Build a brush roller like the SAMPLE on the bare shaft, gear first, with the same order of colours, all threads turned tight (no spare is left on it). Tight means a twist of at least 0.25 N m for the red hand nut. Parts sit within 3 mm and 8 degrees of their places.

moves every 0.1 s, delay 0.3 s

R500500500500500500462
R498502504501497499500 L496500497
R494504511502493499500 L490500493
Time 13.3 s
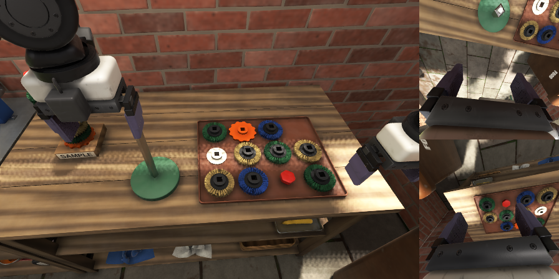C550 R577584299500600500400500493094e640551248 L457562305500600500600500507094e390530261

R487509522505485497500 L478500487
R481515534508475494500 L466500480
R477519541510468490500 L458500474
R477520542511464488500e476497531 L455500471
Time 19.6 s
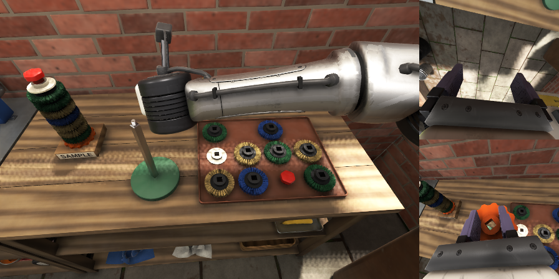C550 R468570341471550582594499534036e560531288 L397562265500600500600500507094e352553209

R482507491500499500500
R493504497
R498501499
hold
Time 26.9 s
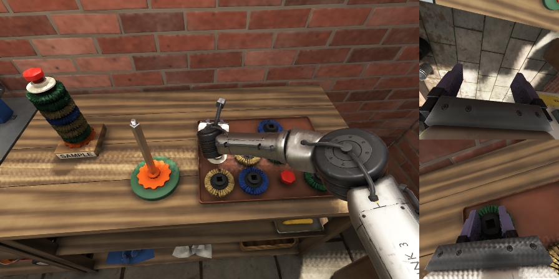C550 R503635381507550586600500492036e559575298 L397561265500600500600500507094e352553209

R489450491500493500500
R486449488500489500500
R483451484500486500500
R480451481500484500500
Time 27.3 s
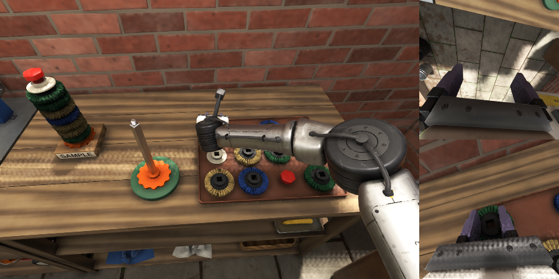C550 R501621379505550586600500495036e562563298 L397561266500600500600500507094e352553209

R478454480500482500500
R476456479500482500500
R476459477500482500500e508470490
R474461476500482500500
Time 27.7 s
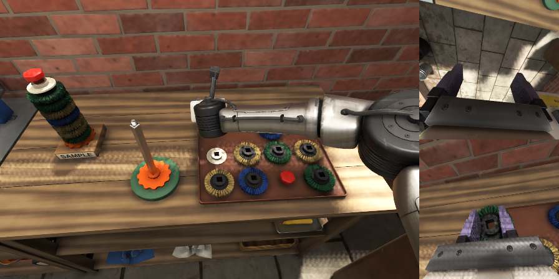C550 R494601372487550586599500516036e569550295 L397562265500600500600500507094e351553209

R473464474500481500500
R471465472500481500500
R469467470500482500500
R466470467500483500500
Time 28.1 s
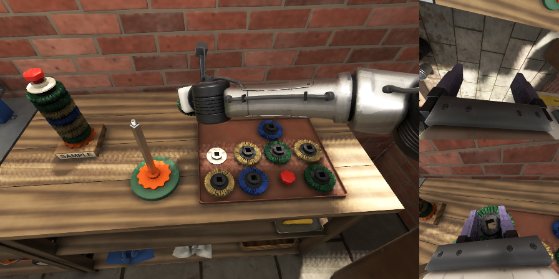C550 R483584362465550579591500541036e571538291 L397562265500600500600500507094e352553209

R464477464500484500500
R462483463500486501500
R464494465500490501500
R468503470499494500500
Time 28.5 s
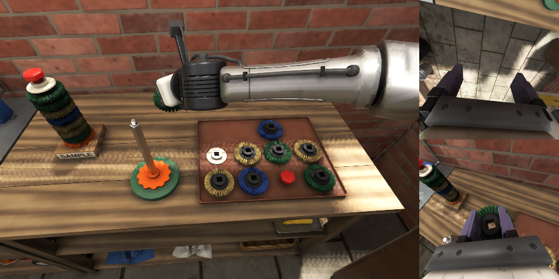C550 R470571349446550568578500563036e569529287 L397562265500600500600500507094e351553209

R478508479
R487508488500499500500
R495505495
hold
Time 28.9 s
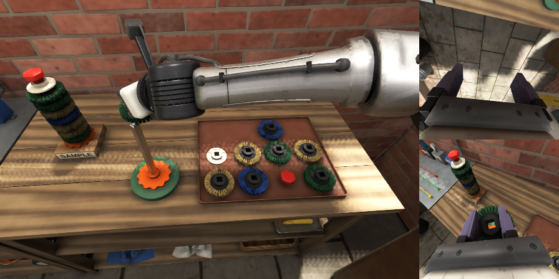C550 R456569335437550560569500572036e562528287 L397562265500600500600500507094e352553209

hold
R500504500
R499508500
R500510500
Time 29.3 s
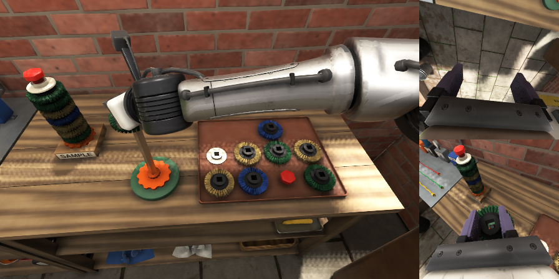C550 R454570333437550560569500572036e561529288 L397562265500600500600500507094e352553209

R500509500
R500510500
R500511500
R500514500
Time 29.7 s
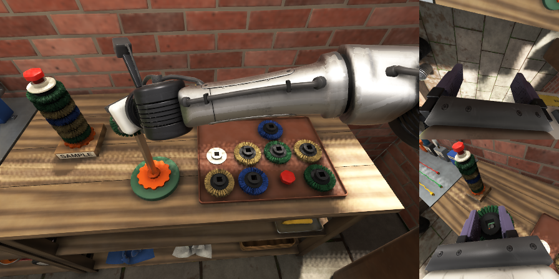C550 R454574333437550560569500572036e561532289 L397561265500600500600500507094e352553209

R500520500
R500530500
R500539500
R500545500
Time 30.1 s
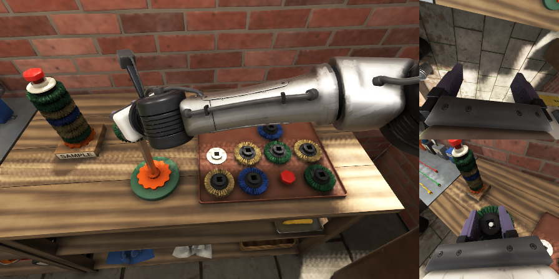C550 R454580333437550560569500572036e560536291 L397562265500600500600500507094e352553209

R500546500
R500547500
R500547500
R500546500
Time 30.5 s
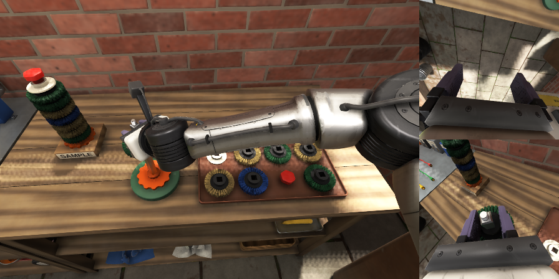C550 R454598333437550560569500572036e560549295 L397562265500600500600500507094e352553209

R500544500
R500538500
R500530500
R500519500
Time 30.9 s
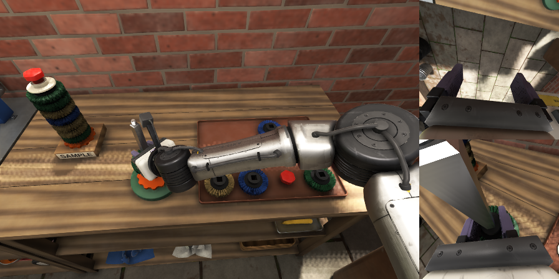C550 R454617333437550560569500572036e559565298 L397562265500600500600500507094e352553209

R500510500500500500513
R500504500
hold
hold
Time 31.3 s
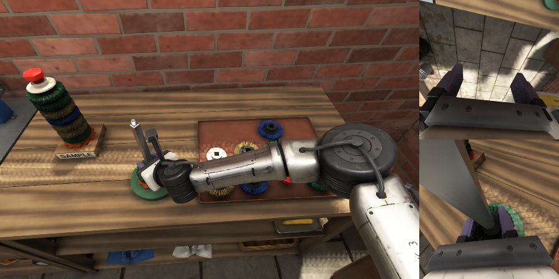C550 R454626333437550560569500572036e558573298 L397561265500600500600500507094e352553209

hold
R500500500
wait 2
R506498495500500500507
R514495490
R530493486500501500500
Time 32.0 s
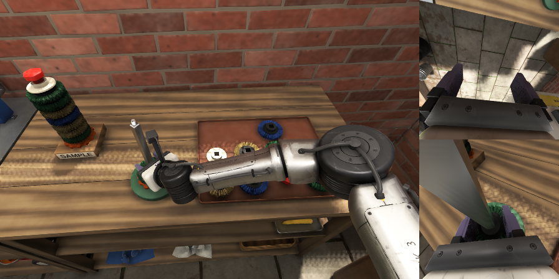C550 R454627333437550560569500572049e558573298 L397562265500600500600500507094e352553209

R543493485500503500500
R552496490500504500500
R556500496500505500500
R557504502500506500500
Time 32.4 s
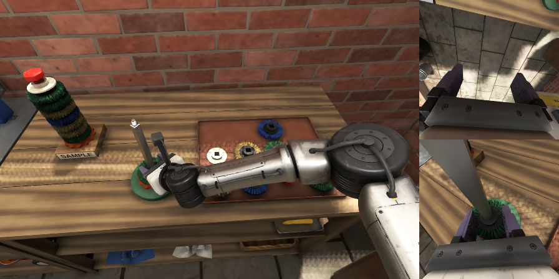C550 R462624328438550560570500572056e570571297 L397561266500600500600500507094e352553209

R556507505500506500500
R552509505500505500500
R546510504500504500500
R534509502
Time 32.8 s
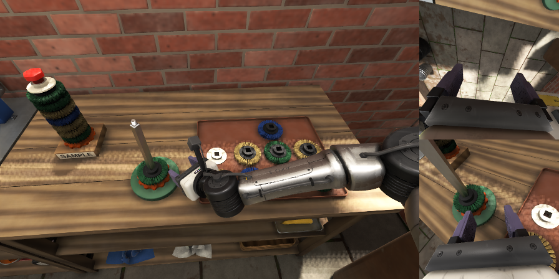C550 R485624327443550565575500566056e590572293 L397561265500600500600500507094e352553209

R521506500
R509502499
hold
hold
